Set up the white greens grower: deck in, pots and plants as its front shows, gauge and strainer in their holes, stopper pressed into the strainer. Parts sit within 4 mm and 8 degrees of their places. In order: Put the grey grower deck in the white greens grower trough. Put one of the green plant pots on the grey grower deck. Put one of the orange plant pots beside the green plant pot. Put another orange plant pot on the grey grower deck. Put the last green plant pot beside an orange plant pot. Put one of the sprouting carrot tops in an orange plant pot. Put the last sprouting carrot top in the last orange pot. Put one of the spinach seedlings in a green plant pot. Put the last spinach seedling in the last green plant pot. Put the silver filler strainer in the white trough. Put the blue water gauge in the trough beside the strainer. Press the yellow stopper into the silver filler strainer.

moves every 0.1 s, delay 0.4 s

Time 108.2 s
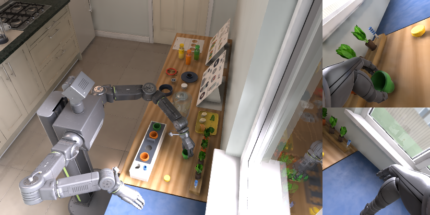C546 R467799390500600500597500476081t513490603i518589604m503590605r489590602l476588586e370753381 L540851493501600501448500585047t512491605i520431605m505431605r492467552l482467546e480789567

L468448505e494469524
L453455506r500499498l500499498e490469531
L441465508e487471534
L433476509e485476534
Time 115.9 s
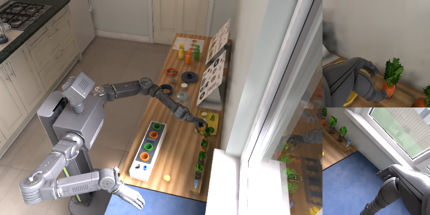C546 R467799390500600500597500476081t513490603i518589604m503590605r489590602l476588586e370753381 L569840524536571439414500449038t513485604i520434605m505434605r492466555l482467549e475796583

L501502497t500496500i500504500m500505500
L500501499t500497500i500504500m500505500
Lt500501500i500499500m500505500
Lt500498500i500501500m500501500
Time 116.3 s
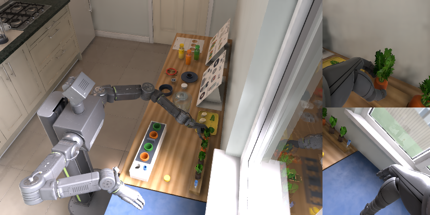C546 R467799390500600500597500476081t513490603i518589604m503590605r489590602l476588586e370753381 L572846518537571439414500448034t513484604i520437605m505437605r492466556l482467550e477799577

Lt500492499i499503500m500501499r500500498l500500499
Lt500488498i499505499m500503499l501500498
Lt500492498i500503499m500503499r500500497
Lt500492498i500505499m500504499l501500498
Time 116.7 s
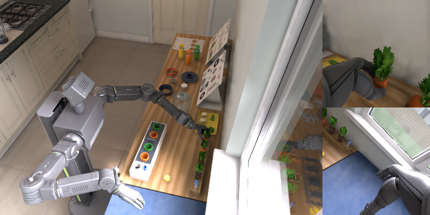C546 R467799390500600500597500476081t513490603i518589604m503590605r489590602l476588586e370753381 L573846518537571440415500448031t513484604i520439605m505441605r492466556l482467550e477799576

L499494501m500505499r500500498l501500498
L499484501t500491499r500500498e502488501
L499469501r500500498l500500498e502481504
L498454501500501500500r500500498l500500498
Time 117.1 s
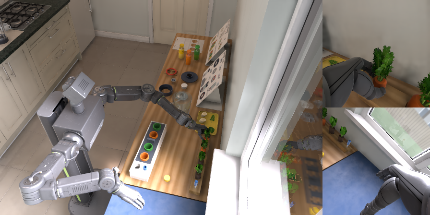C546 R467799390500600500597500476081t513490603i518589604m503590605r489590602l476588586e370753381 L573846518537571440415500448029t513481604i520439605m505440605r492466553l483467548e477799576

L490449498500505500500t501490498i499505499r500500498
L479452494500511500500t501488497i499506499m500505498r500500498l500499498
L469462490500517500500m500506498r500499498
L462472487500522500500
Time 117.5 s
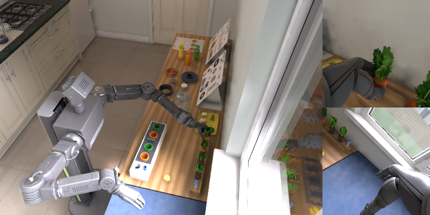C546 R467799390500600500597500476081t513490603i518589604m503590605r489590602l476588586e370753381 L573839518537571440415500448028t513481605i520440605m505440605r492467550l483467546e477794578

L459479486500524500500l500499499
L457484485500525500500
L456486485500525500500e491488519
L456488485500526500500r500499499l500499500
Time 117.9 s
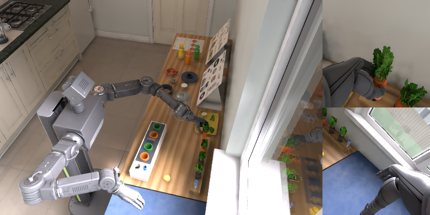C546 R467799390500600500597500476081t513490603i518589604m503590605r489590602l476588586e370753381 L565825515527571435408500462028t513481604i520440605m506441605r492466548l482466544e475788585

L456489485499526501500
L456491485499525501500
L455492484499525501500
L455494483500525500500
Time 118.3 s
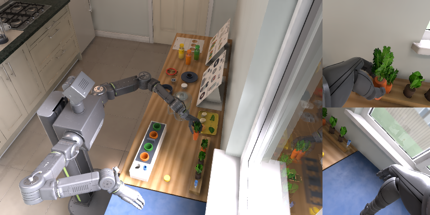C546 R467799390500600500597500476081t513490603i518589604m503590605r489590602l476588586e370753381 L550821509509571430401501488028t513481604i520440605m506441605r492465548l482465543e471784592

L455496483500526500500
L455498483500526500500
L455499483499525500500
L455500483499525500500
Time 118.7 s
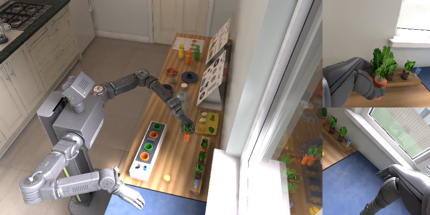C546 R467799390500600500597500476081t513490603i518589604m503590605r489590602l476588586e370753381 L536818504489571430401500516028t513481604i520440605m506441605r492465547l482465543e469783596

L455500482499525500500
L454502482500525501500e504509493
L454502482500525501500e505506492
L454503482500525501500
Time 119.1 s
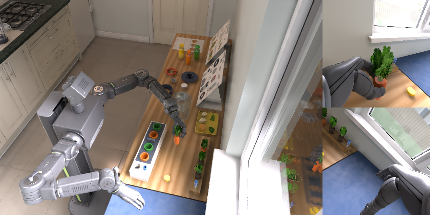C546 R467799390500600500597500476081t513490603i518589604m503590605r489590602l476588586e370753381 L521818499471571436409500542028t513481604i520440605m506441605r492465547l482465543e468786597

L455504482500525500500
L454504482500526500500
L455505482499525500500
L455506483499525501500
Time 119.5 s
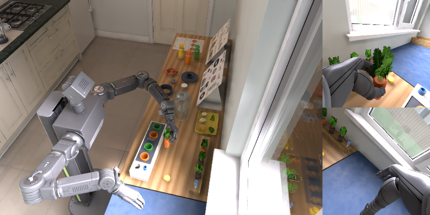C546 R467799390500600500597500476081t513490603i518589604m503590605r489590602l476588586e370753381 L506818493454571447424500565028t513481604i520440605m506441605r492465547l482465543e469788595

L455506483500524501500
L456506483500524500500
L462506485500521500500
L470505489500516500500e507503483
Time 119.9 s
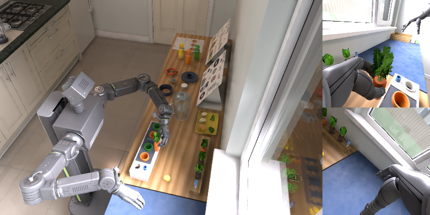C546 R467799390500600500597500476081t513490603i518589604m503590605r489590602l476588586e370753381 L491820487441571461445500584028t513481604i520440605m506441605r492465547l482465543e472792591

L479503493500511500500e505502487
Le503500493
hold
hold
